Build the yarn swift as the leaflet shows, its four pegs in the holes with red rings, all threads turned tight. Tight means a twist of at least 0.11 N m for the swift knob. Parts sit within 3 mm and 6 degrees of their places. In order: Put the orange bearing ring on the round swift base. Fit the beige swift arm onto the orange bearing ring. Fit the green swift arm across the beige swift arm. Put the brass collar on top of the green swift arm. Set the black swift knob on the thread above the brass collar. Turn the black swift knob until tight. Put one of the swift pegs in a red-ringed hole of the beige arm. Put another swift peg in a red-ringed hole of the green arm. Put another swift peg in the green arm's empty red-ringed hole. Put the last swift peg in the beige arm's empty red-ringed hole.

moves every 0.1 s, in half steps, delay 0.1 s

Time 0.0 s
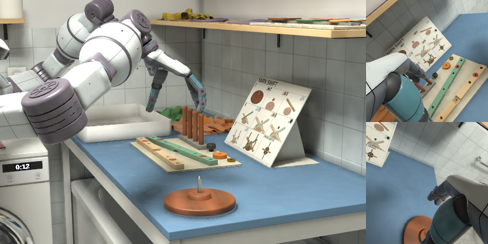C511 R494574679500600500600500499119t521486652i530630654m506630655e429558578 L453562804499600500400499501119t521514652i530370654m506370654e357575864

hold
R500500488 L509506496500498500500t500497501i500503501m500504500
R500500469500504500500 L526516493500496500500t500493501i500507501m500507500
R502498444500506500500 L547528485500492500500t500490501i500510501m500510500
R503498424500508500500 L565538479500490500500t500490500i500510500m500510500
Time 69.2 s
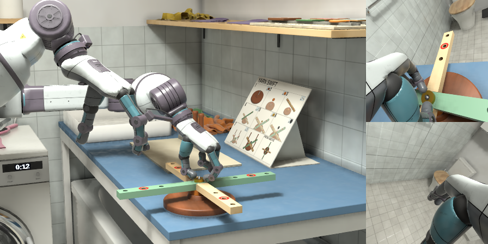C511 R464567540500600500587499450119t521486652i530630654m506630655e348572523 L511622654500600501414500551011t524465634i526423635m509444578e447579775

hold
L500500500
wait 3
Lt502487495i502511495
Lt501494498i501506498
Lt500501500i500501500
Li500499500
Lt500501500
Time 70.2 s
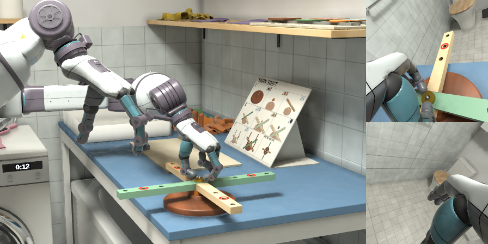C511 R464567540500600500587500450119t521486652i530630654m506630655e348572523 L511622654500600501414500551012t524466634i526422636m509444578e447579775

Lt500501500i500498500
Lt500502500i500498500
Lt500505500i499494500m500500502
Lt500508501i499491499m500501507
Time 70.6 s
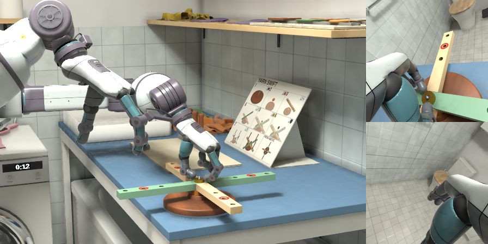C511 R464567540500600500587500450119t521486652i530630654m506630655e348572523 L511622654500600501414500551014t524467634i526420636m509444578e447579775

Lt500506500i499492499
Lt500502499i499495500m500500507
Lm500500507
Lm500501506
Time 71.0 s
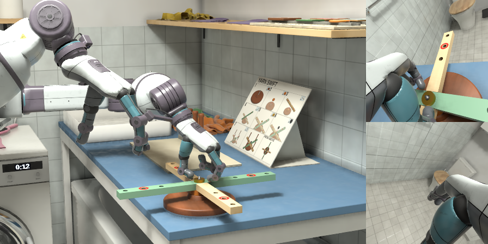C511 R464567540500600500587500450119t521486652i530630654m506630655e348572523 L511622654500600501414500551026t524474633i525411635m509445587e447579775

Lm500501504
hold
Lm500500501
Lm500500501
hold
L500490500t500502500i500497500
L500472500
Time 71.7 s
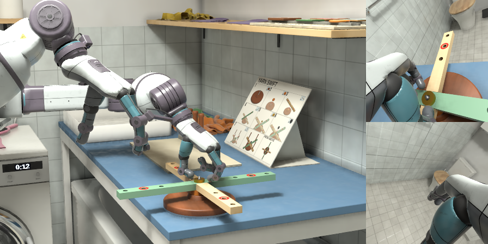C511 R464567540500600500587500450119t521486652i530630654m506630655e348572523 L511622654500600501414500551025t524474633i525411635m509446593e447579775

L501452510500498500500i500498500
L503438530500496500500
L505444560501494498500e487468544
L506466589503492499500e479480567
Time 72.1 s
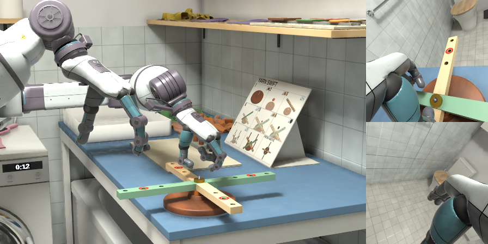C511 R464567540500600500587500450119t521486652i530630654m506630655e348572523 L512613657500600501413500550028t524475633i525408635m509446593e447575777

L507486606503490499500e474488576
L508498611503488499500e471496576
L509498610503486499500e469494573
L508502609504484500500
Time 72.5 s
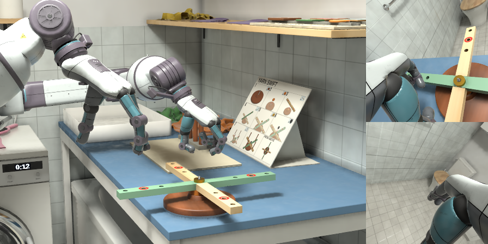C511 R464567540501600500587499450119t521486652i530630654m506630655e347572523 L513608678502600502410500544028t524475633i525408635m509446593e442571792

L507498606506482499500
L508500609507478500500
L508500609507478500500e467492557
L509500610507478500500e466490554
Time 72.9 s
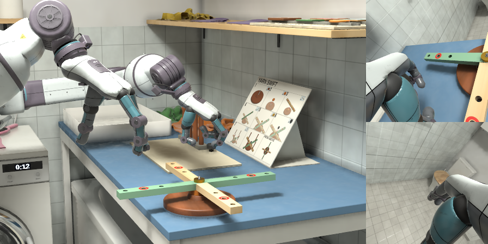C511 R464567540500600500587500450119t521486652i530630654m506630655e347572523 L515608701502600506405500531028t524475633i525408635m509446593e435572807

L509500607506478499500e465494552
L509496607506478499500e466494547
L508498609507478500500e464492546
L508500609507476500500e466496543
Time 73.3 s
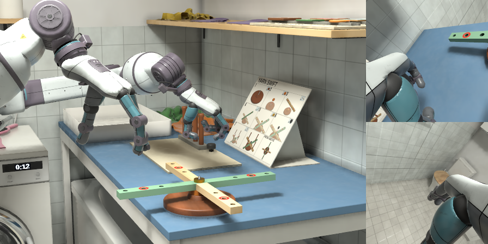C511 R464567540500600500587499450119t521486652i530630654m506630655e348572523 L517608724501600510401500515028t524475633i525408635m509446593e427571819

L509500607507476500500e465496542
L509502607507478500500e468500536
L510496608507478500500e466494535
L508502609507478500500e467498534
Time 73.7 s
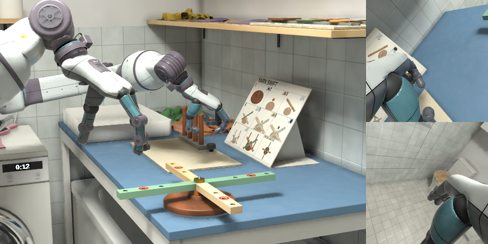C511 R464567540501600500587499450119t521486652i530630654m506630655e348572523 L519608747500599514400500499028t524475633i525408635m509446593e420570828

L508496609507478500500e469498530
L509500607506480501500e470502529
L510500608506480501500e468498529
L509500610504482500500e469498528
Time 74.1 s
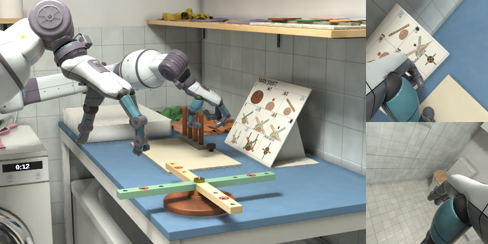C511 R464567540500600500587500450119t521486652i530630654m506630655e347572523 L521608770497598518401500483028t524475633i525408635m509446593e413570835

L508500609504486500500e470500526
L508500609504488500500e470506526
L507504601504488500500e472504522
L507512591503490499500e476508520
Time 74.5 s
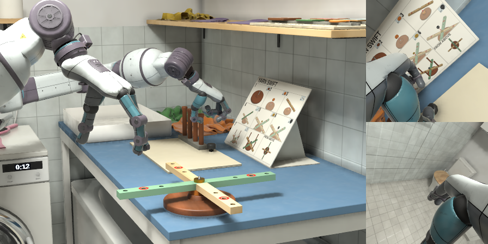C511 R464567540501600500587499450119t521486652i530630654m506630655e347572523 L523608793494598520404500472028t524475633i525408635m509446593e406570840

L506518565503494499500e485506512
L503530537504496500500e494510506
L501524513504500500500e496504502
hold
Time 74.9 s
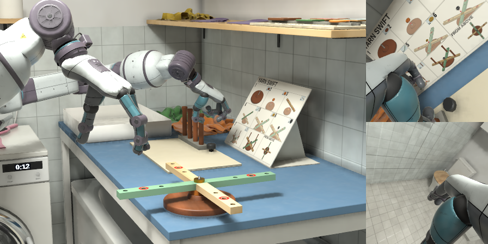C511 R464567540501600500587499450119t521486652i530630654m506630655e348572523 L524612808492597522406500467028t524475633i525408635m509446593e402572843

hold
hold
L501504498
L503516499
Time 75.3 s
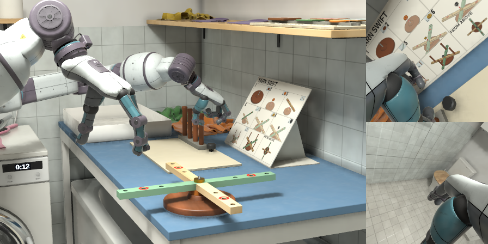C511 R464567540500600500587500450119t521486652i530630654m506630655e347572523 L523613809492597523406500467028t524475633i525408635m509446593e402572844

L503534499
L503554499
L502568501
L502572501
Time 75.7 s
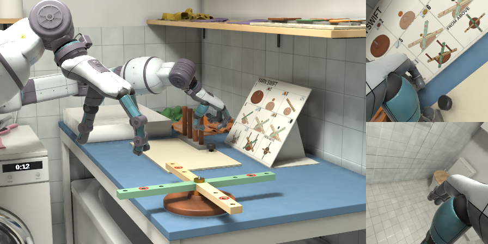C511 R464567540500600500587500450119t521486652i530630654m506630655e347572523 L524620808492597523406500467028t524475633i525408635m509446593e402575844

L502566501e499518502
L500550500
L500534500500500500500
L500516500
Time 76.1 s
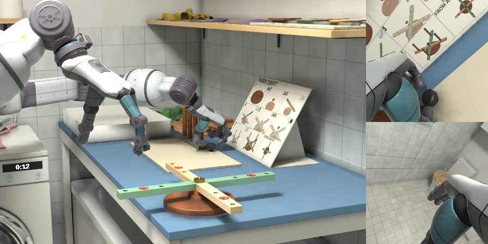C511 R464567540500600500587500450119t521486652i530630654m506630655e348572523 L524634809492597523406500467028t524475633i525408635m509446593e402579844

hold
hold
hold
Lt500496500i500503500
Lt500495500i500504500
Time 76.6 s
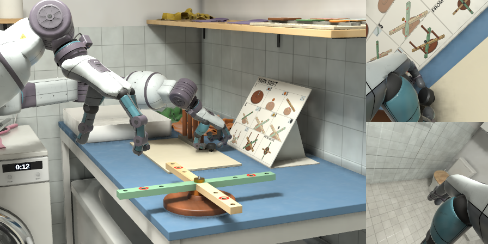C511 R464567540500600500587500450119t521486652i530630654m506630655e348572523 L524636809492597523406500467028t524475633i525408635m509446593e402580844

Li501505500
Lt500497500i501505500
Lt500498500i501505500
Lt500498500i500505500
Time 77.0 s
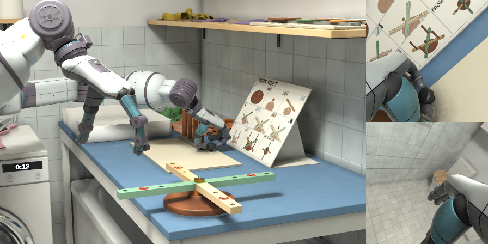C511 R464567540500600500587500450119t521486652i530630654m506630655e348572523 L524636809492597523406500467021t524471633i525413635m509446593e402580844

Lt500499500i500501500
Lt500499499i500503498m500500499
Lt501495498i501506497m500500496
Lt501492497i502509496
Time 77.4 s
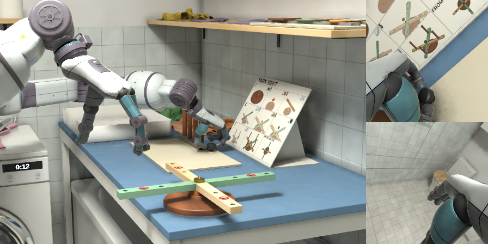C511 R464567540500600500587500450119t521486652i530630654m506630655e348572523 L524636809492597523406500467018t524470633i525416635m509446593e402580844

Lm500500496
Lt500491498i501509498m500500496
Lm500500496
Li501510497m500500496
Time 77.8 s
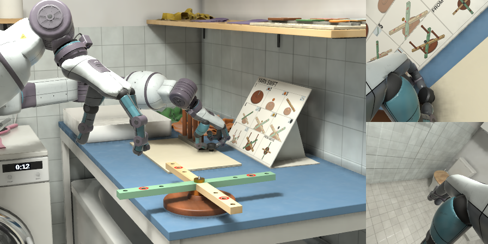C511 R464567540500600500587500450119t521486652i530630654m506630655e348572523 L524636809492597523406500467016t525468633i526417635m509446587e402580844

Lt501492497m500500496
L500490500
L500472500m500500496
L500448500
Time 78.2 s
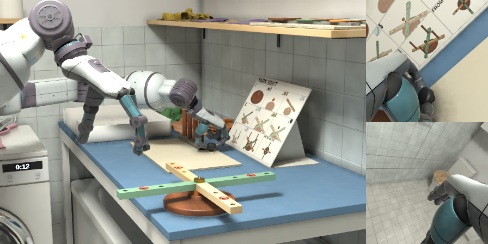C511 R464567540500600500587500450119t521486652i530630654m506630655e348572523 L524635809492597523406500467016t524468633i526417635m509446582e402580844

L498426499e504472498
L498406499m500499499e505462496
L498394499e506462494
L499394487e512460489
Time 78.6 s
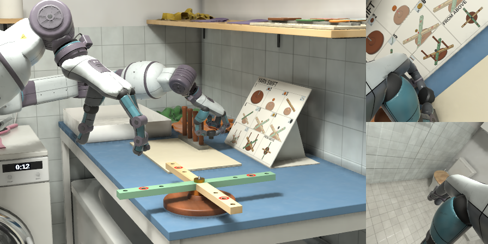C511 R464567540500600500587500450119t521486652i530630654m506630655e348572523 L524621809492597523406500467016t524467633i526417635m509445579e402575844

L497402470
L496422443500498500500
L492456415
L492484396502498501500e542482463
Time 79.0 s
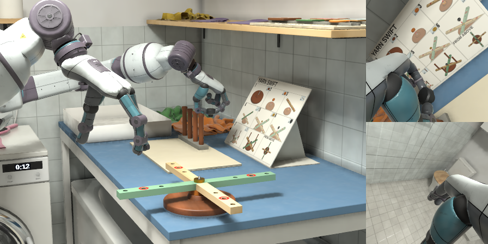C511 R464567540500600500587500450119t521486652i530630654m506630655e347572523 L523600802493597522406500467016t524467633i526417635m509445579e406568841

L492500391502496501500e544486459
L491504390e546492456
L491506390499496502500e550496451
L492504389499496502500e550490446
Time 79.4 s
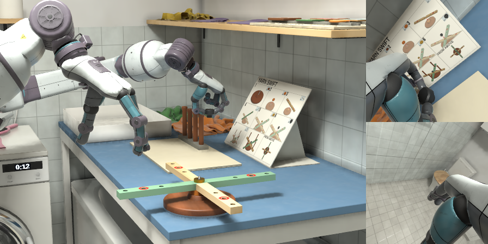C511 R464567540500600500587500450119t521486652i530630654m506630655e348572523 L521599780492597523406501465016t525467633i526417635m509445579e414565832

L492506389499496502500e548494445
L492504389500496500500e549494441
L491504390500496500500e550494435
L491506390502496501500e547490433
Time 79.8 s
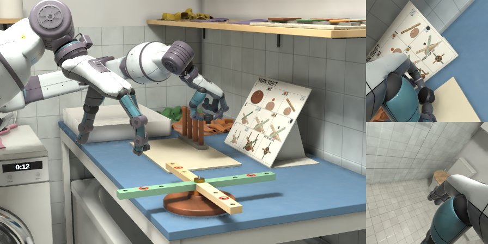C511 R464567540500600500587500450119t521486652i530630654m506630655e348572523 L519600757491597522408500462016t525467633i526417635m509445579e425564821

Re500502500 L491506390499496502500e547494428
L491504390499496502500e544488426
Re503504502 L491508390500496500500e539472423
Re502498501 L492500389500496500500e533446417
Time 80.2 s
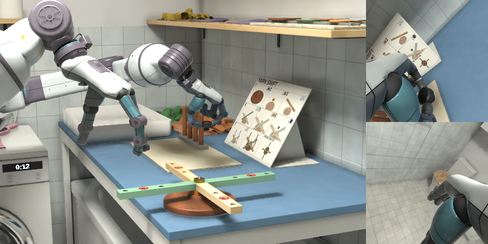C511 R464568540500600500587500450119t521486652i530630654m506630655e347572523 L517601733489597522409499459016t525467633i526417635m509445579e434562806

L489504389500496500500e528442414
L489502389500496500500e524442409
L489504389500496500500e522456408
L491504390500496500500e518456403
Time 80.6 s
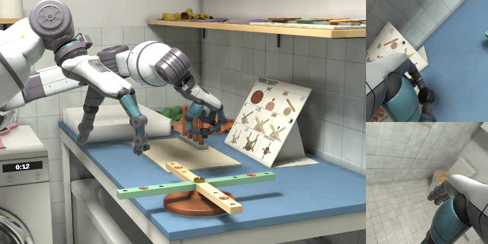C511 R464567540500600500587500450119t521486652i530630654m506630655e347572523 L515602710489597522410500456016t525467633i526417635m509445579e440551787

L492506391498496499500e516466402
L491504390498496499500e516484402
L488506391e518502400
L491506390500498500500e513506400
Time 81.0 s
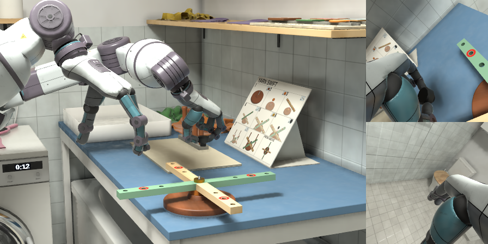C511 R464567540500600500587500450119t521486652i530630654m506630655e347572523 L512603687488597522412500453016t525467633i526417635m509445579e444544766

L491506390498498499500e511508396
L491512398498498499500e505510404
L491522412e505516413
L494532437
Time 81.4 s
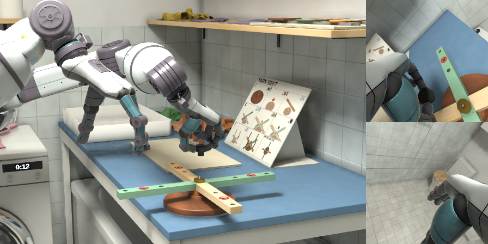C511 R464567540500600500587500450119t521486652i530630654m506630655e348572523 L510604664488597521413500451016t525467633i526417635m509445579e446546745

L497536467
L500532493
L502516501
hold
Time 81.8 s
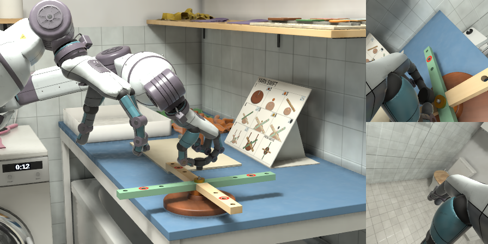C511 R464567540500600500587500450119t521486652i530630654m506630655e347572523 L509611655488597521413500451016t525467633i526417635m509445579e447550736

L498498499500498500500
hold
hold
L502502501
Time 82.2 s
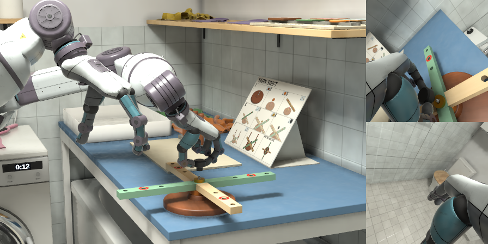C511 R464567540500600500587500450119t521486652i530630654m506630655e347572523 L509612655488597521413500450016t525467633i526417635m509445579e447551736

L499506502
L497510501
L498512499
L501512498
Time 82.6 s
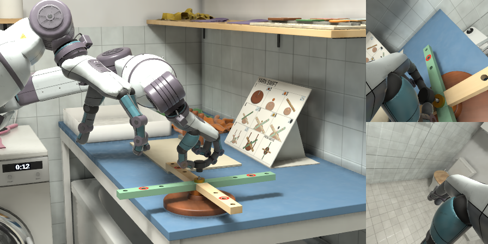C511 R464567540500600500587500450119t521486652i530630654m506630655e347572523 L509613655488597521413500450016t525467633i526417635m509445579e447551736

L500512500
L500512500
L500512500
L500512500
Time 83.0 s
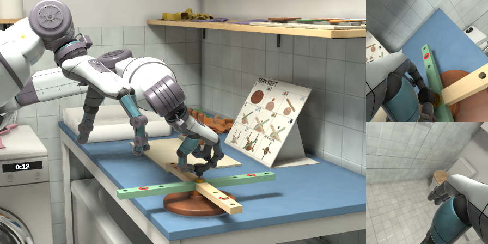C511 R464567540500600500587500450119t521486652i530630654m506630655e347572523 L509615655488597521413500450016t525467633i526417635m509445579e447553736

L500510500
L500500500
hold
hold
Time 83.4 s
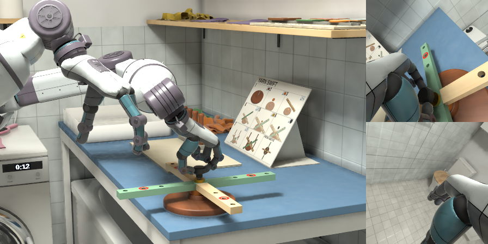C511 R463567540500600500587499450119t521486652i530630654m506630655e347572523 L509616655488597521413500450016t525467633i526417635m509445579e448554736

hold
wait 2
L501500498500516500500
L501500498500536500500
L502500501500556500500
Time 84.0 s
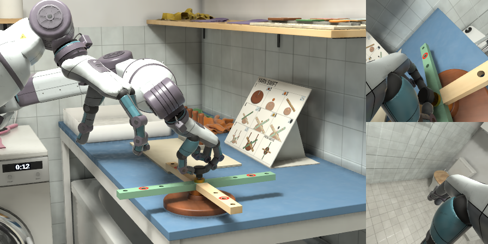C511 R464567540500600500587500450119t521486652i530630654m506630655e347572523 L509616655489597522411500454016t524467633i526417635m509445579e448553738

L502500501500570500500t500493498e499490573
L501500498500584500500
L501500498500594500500e495504598
L501500498499598502500
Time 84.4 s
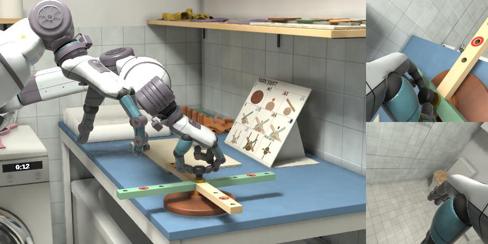C511 R464567540500600500587500450119t521486652i530630654m506630655e348572523 L510616655501597525400500502016t524467633i526417635m509445579e448552752

L499500497499598502500e491526598
L498502499497594501500e491528582
Re497498501 L498502499497590501500e486496564
Re502500501 L497502498498582503500e485478543
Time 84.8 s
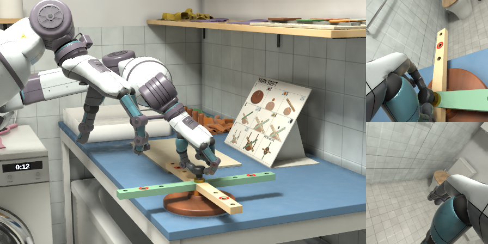C511 R464567540500600500587500450119t521486652i530630654m506630655e347571523 L511616655517597520425499566016t524467633i526417635m509445579e446556771

L497500498498574503500e493502526
L497500498499570502500
L498502499499570502500
L497502501499570502500
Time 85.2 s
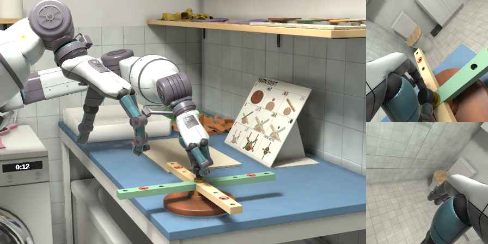C511 R464567540500600500587500450119t521486652i530630654m506630655e347571523 L512616654524597508472499596016t523467633i526417635m509445579e445557777

L496502500499570502500e512566484
L496502500501572503500
L496502500502578504500
L496502500503586502500e516538421
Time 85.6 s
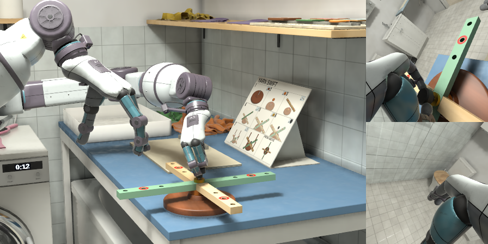C511 R464567540500600500587500450119t521486652i530630654m506630655e347572523 L512616653525597494523500597016t523467633i526417635m509445579e447570774

L496502500502594501500
L496502500502592501500e514504386
L494502501503584502500
L496502502504572500500
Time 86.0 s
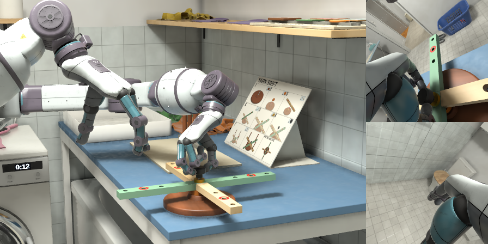C511 R464567540500600500587500450119t521486652i530630654m506630655e347571523 L511616652516597480577501563016t522467633i526417635m509445579e450576755

L496502502504556500500
L496502502504534500500
L496502502503514499500
hold
